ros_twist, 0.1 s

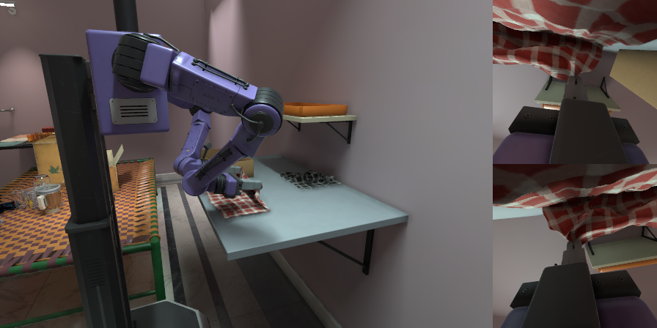R 405 -119 886, 98 1 -17, -1 100 0, 3. L 405 81 884, 98 0 -18, 0 100 0, 2. Base. Camera 57 -903 1191, 36 90 -26, 93 -37 -1

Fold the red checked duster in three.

right_twist: {linear: {x: 0.087, y: -0.001, z: 0.037}, angular: {x: 0.00, y: 0.00, z: 0.00}}
right_gripper: {position: 0.001}
left_twist: {linear: {x: 0.090, y: -0.001, z: 0.035}, angular: {x: 0.00, y: 0.00, z: 0.00}}
left_gripper: {position: 0.000}
cmd_vel: {linear: {x: 0.000, y: 0.000}, angular: {z: 0.00}}
